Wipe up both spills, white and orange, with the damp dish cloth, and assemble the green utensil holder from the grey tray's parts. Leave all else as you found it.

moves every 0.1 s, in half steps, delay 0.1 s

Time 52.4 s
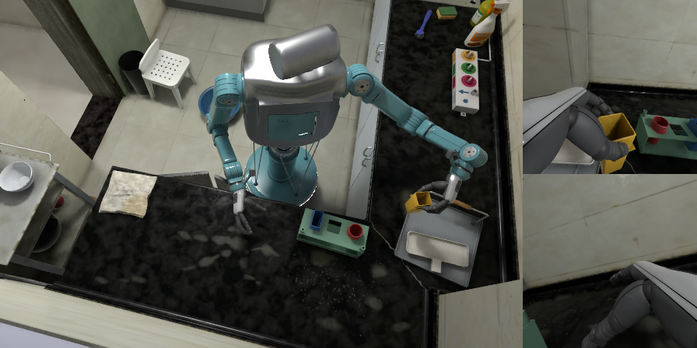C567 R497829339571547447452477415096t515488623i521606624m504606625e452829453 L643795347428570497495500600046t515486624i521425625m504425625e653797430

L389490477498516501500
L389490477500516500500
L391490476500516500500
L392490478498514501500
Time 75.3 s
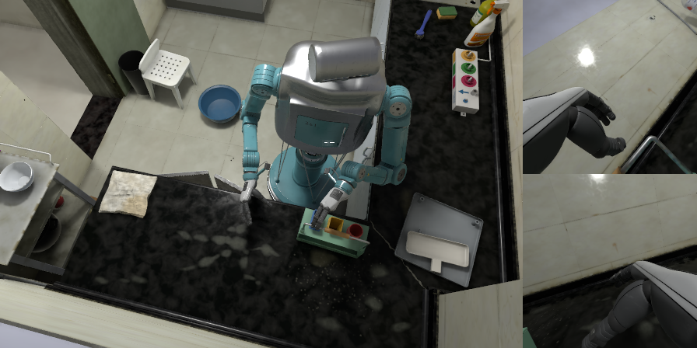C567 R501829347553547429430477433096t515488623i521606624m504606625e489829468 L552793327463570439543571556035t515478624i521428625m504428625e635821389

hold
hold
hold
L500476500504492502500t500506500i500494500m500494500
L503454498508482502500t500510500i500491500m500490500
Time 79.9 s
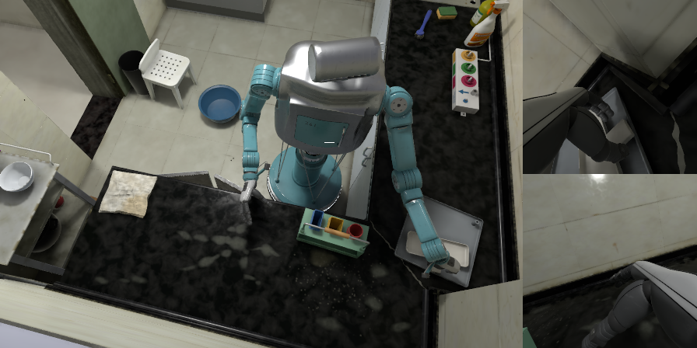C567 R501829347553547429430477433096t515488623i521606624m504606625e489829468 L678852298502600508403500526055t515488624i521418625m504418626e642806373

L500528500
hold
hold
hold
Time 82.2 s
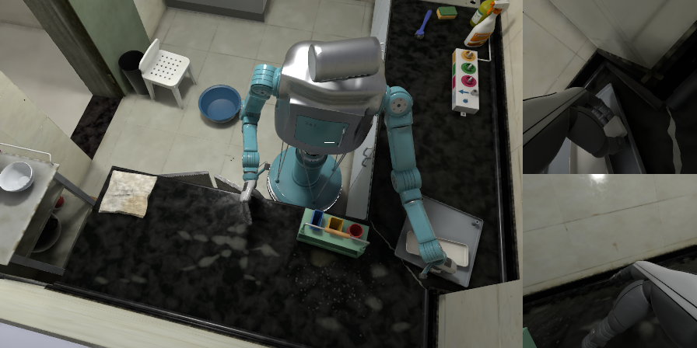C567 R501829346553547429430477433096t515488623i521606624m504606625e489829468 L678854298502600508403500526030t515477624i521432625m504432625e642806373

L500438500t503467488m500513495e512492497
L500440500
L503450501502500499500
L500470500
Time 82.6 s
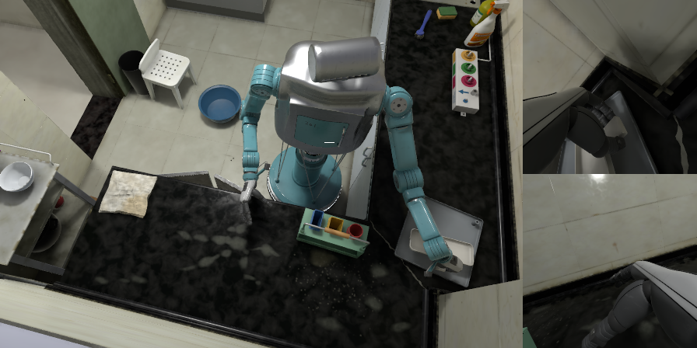C567 R501829347553547429430477433096t515488623i521606624m504606625e489829468 L678842298503600508403500526030t515477624i522433625m504432626e644805373

hold
hold
L500500500
hold
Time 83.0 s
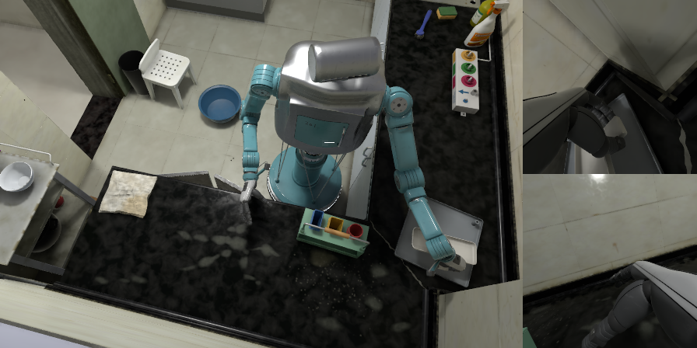C567 R501829346553547429430477433096t515488623i521606624m504606625e489829468 L678839298503600508403501526030t515477624i522433625m504432626e644804372

L500498507500506500500
L499498517502514499500
L499500529502524499500
L499500536499532498500
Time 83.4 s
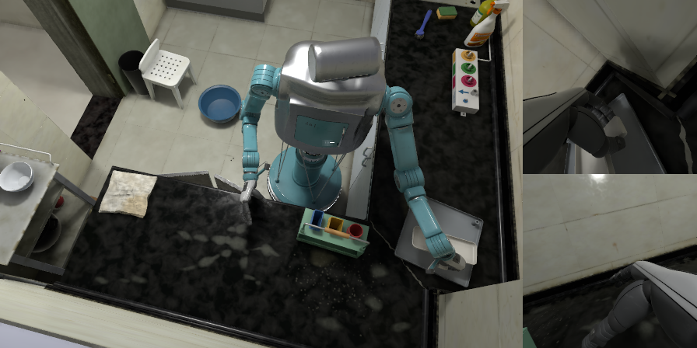C567 R501829346553547429430477433096t515488623i521606624m504606625e489829468 L678839301504600508406501535030t515477624i522433625m504432626e646808377

L498500542499538498500
L500498545501540497500
L498500546501540497500
L497500544500538500500
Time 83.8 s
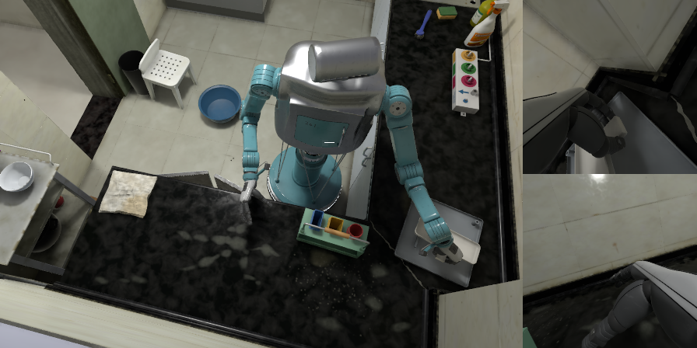C567 R501829346553547429430477433096t515488623i521606624m504606625e489829468 L677839308507600506418502557030t515477624i522433625m504432626e652817391

L499500543500538500500
L499500543501538497500
L498500546501540497500
L498498546499540498500
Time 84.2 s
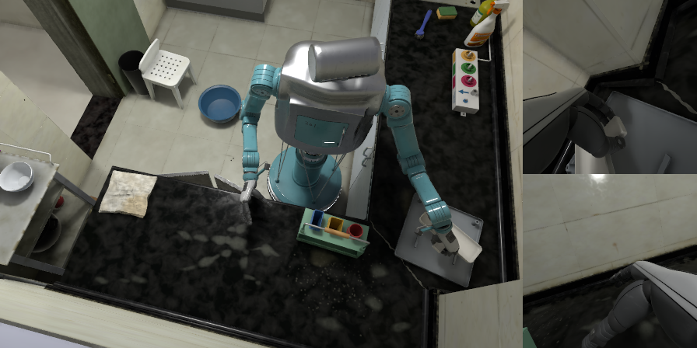C567 R501829346553547429430477433096t515488623i521606624m504606625e489829468 L677840318509600503437504577030t515477624i522433625m504432626e658820405

L500500545499538498500
L499500543501538497500e536494565
L497500544502540499500t504467488i498522492
L497500544500540500500
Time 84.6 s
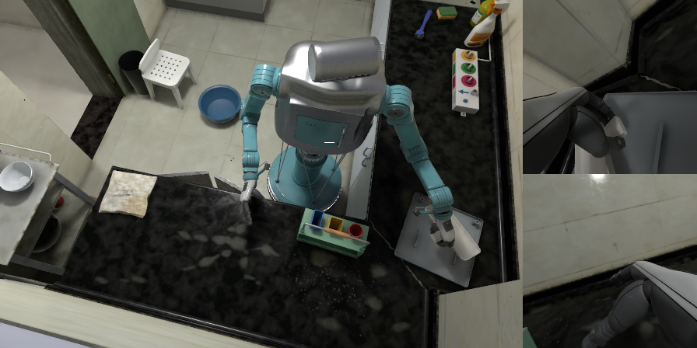C567 R501829346553547429430477433096t515488623i521606624m504606625e489829468 L677840327511599500461505592030t515477624i522433625m504432626e665819418

L500500545499538498500
L500498545499538498500
L500498545501538497500
L497500544501540497500
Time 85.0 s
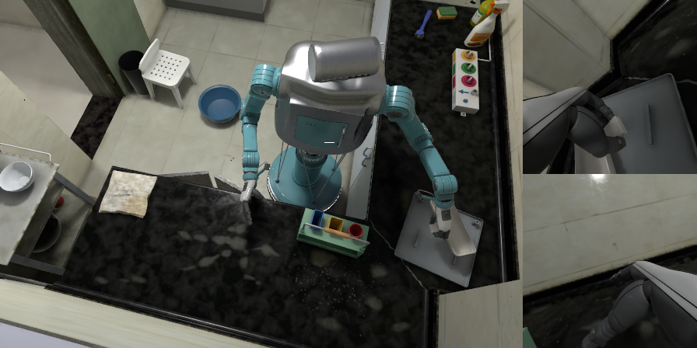C567 R501829346553547429430477433096t515488623i521606624m504606625e489829468 L676840336511599496489505599029t516477624i521433625m504432625e670816431

L497500544499540498500
L500500545499538498500
L500500545499538498500
L500500545501540497500
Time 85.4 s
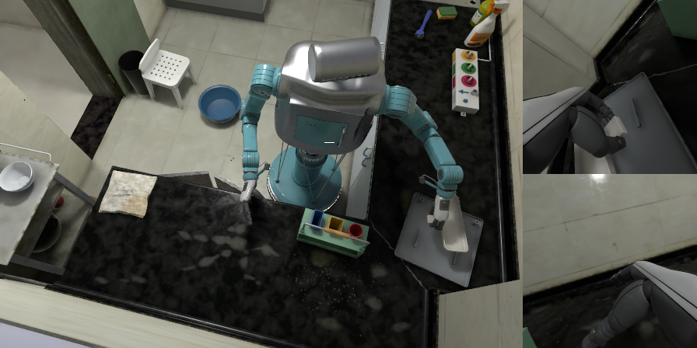C567 R501829347553547429430477433096t515488623i521606624m504606625e489829468 L676840345511599492517506598029t516477624i521433625m504432625e674811443

L499500543501540497500
L499500543499538498500
L497500544499538498500
L495500545501540497500
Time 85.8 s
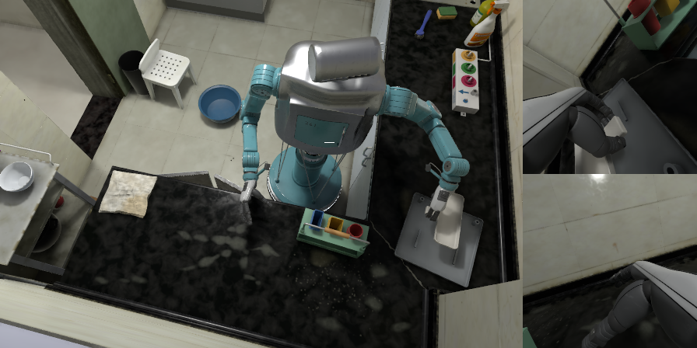C567 R501829346553547429430477433096t515488623i521606624m504606625e489829468 L675840354509599489544506589029t516477624i521433625m504432625e677806451

L490500544501540497500
L489500542499540498500
L483502541499540498500
L479502539499540498500
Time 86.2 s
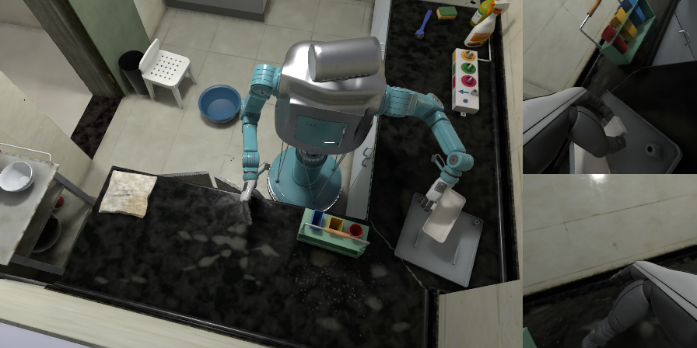C567 R501829346553547429430477433096t515488623i521606624m504606625e489829468 L673840363507599486568506573029t516477624i521433625m504432625e678802455

L475502535499540498500
L472500531501538497500
L468500527501538497500
L464502525499540498500
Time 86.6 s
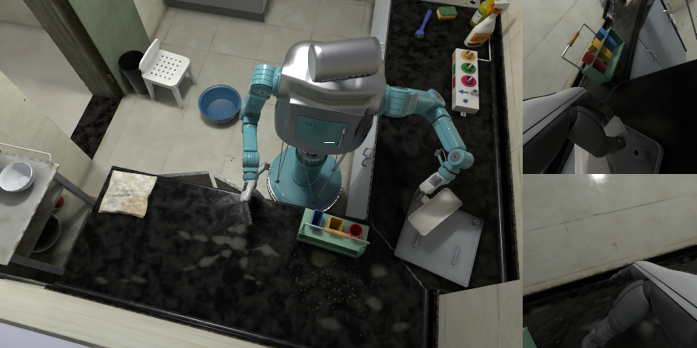C567 R501829347553547429430477433096t515488623i521606624m504606625e489829468 L668840370504599484586505551029t516477624i521433625m504432625e679799457

L462502522499540498500
L461502517499540498500t502467488
L460502515499540498500
L458502512499540498500
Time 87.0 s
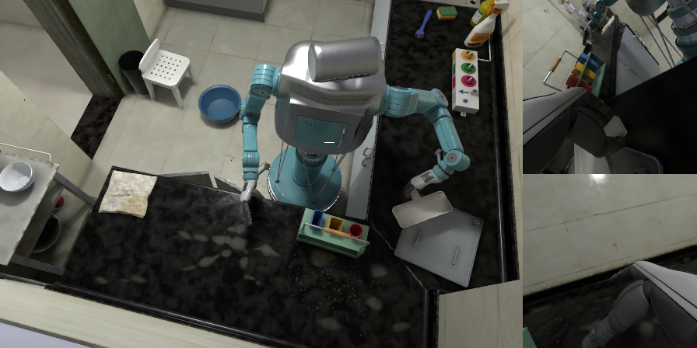C567 R501829347553547429430477433096t515488623i521606624m504606625e489829468 L659841375500599483597504524029t516477624i521433625m504432625e681798455

L459502509499538498500
L459502509499538498500
L458502512499540498500
L457502510499540498500
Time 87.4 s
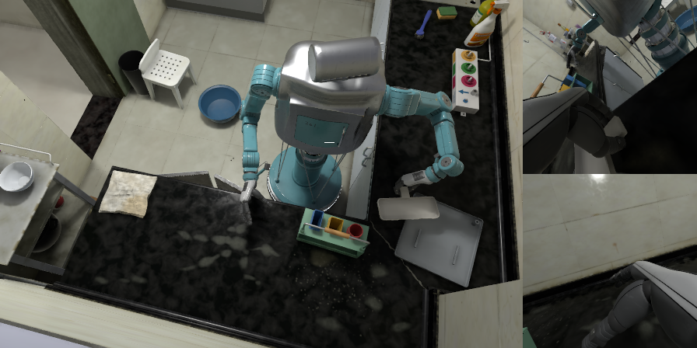C567 R501829346553547429430477433096t515488623i521606624m504606625e489829468 L651842377497599483600503496029t516477624i521433625m504432625e684797449

L459502509499540498500
L458502508499538498500
L453504508498536501500
L447508510498534501500
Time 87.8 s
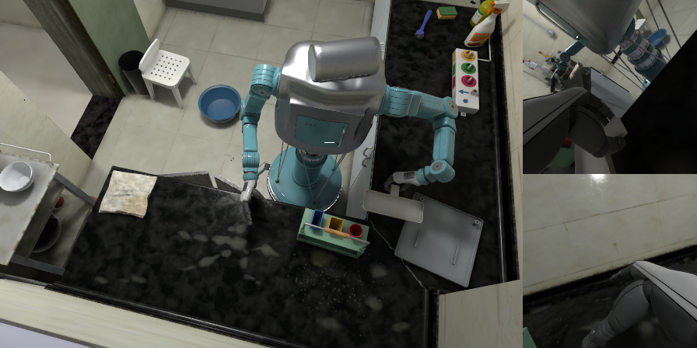C567 R501829346553547429430477433096t515488623i521606624m504606625e489829468 L642842379493599484595501468029t516477624i521433625m504432625e688795441

L430512508500526500500
L408518508
L395524506e479538459
L389528503498500501500e465556458
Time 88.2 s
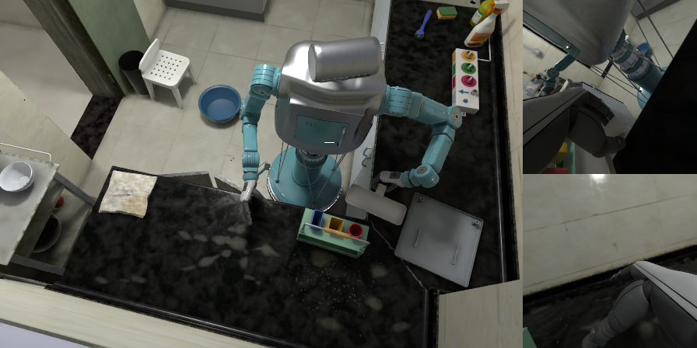C567 R501829346553547429430477433096t515488623i521606624m504606625e489829468 L625846381492599486589501454029t516477624i521433625m504432625e687799431

L387530500e450566458
L388530499e438570461
L400528499e434564470
L421522498t501467488m501512495e442552479
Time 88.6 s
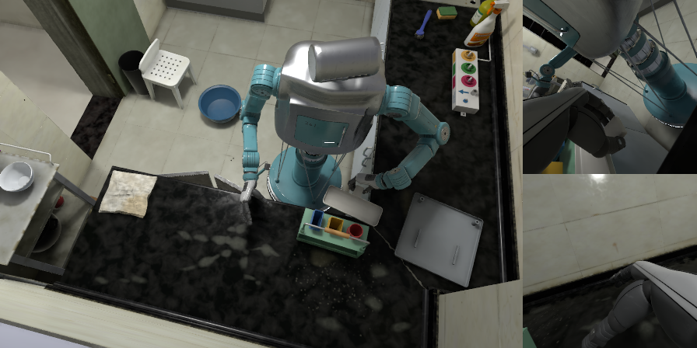C567 R501829346553547429430477433096t515488623i521606624m504606625e489829468 L603852381492599485589500454029t516477624i521433625m504432625e675813423

L450514498
L477506500
hold
hold
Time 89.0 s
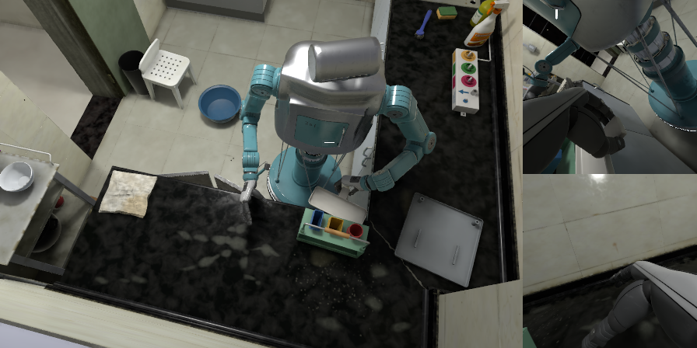C567 R501829346553547429430477433096t515488623i521606624m504606625e489829468 L594855381492599485589501454030t514477624i521433625m505432626e669817421

L500498500
L499498498498500501500
L497502492495498503500
L494504487493496504500
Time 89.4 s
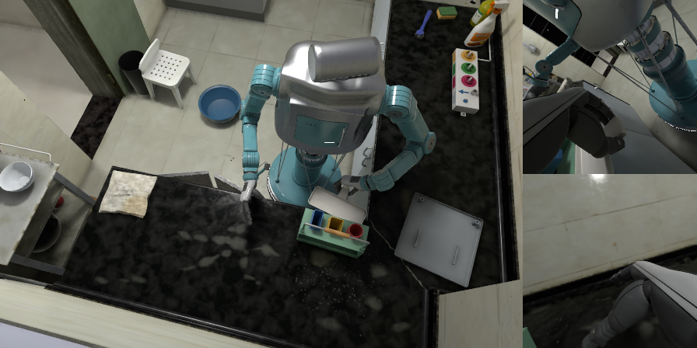C567 R501829346553547429430477433096t515488623i521606624m504606625e489829468 L594855380491598484589501455030t514477624i521433625m505432626e669817421

L492504479495496503500
L489502471
L491500470498498501500t504467488
L493498474
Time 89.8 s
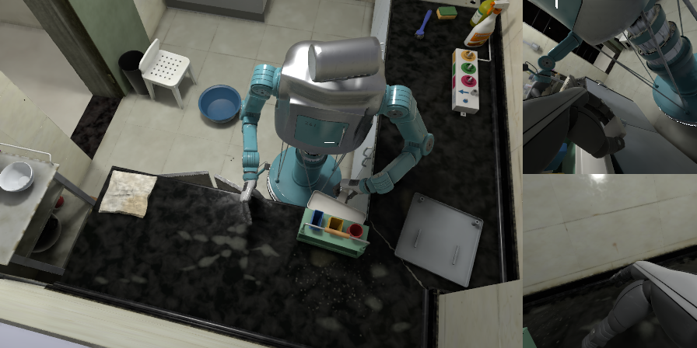C567 R501829346553547429430477433096t515488623i521606624m504606625e489829468 L592856374490598482590501457030t514477624i521433625m505432626e667818419

L493498478498492501500
L492500479498486501500
L488500481500484500500
L486498481500484500500
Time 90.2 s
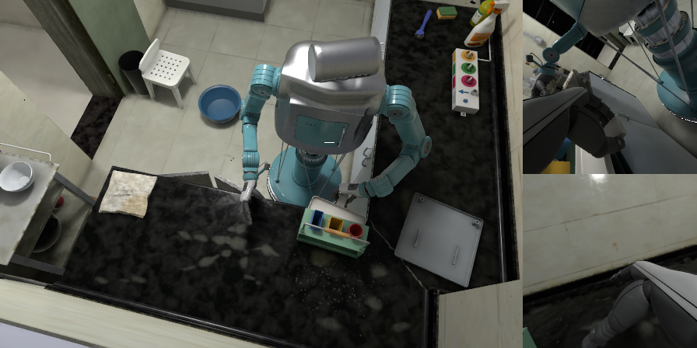C567 R501829347553547429430477433096t515488623i521606624m504606625e489829468 L589856370491598481594502465030t514477624i521433625m505431626e665820417

L482498478498486501500
L479500473498488501500
L475500464500492500500
L472500456500496500500
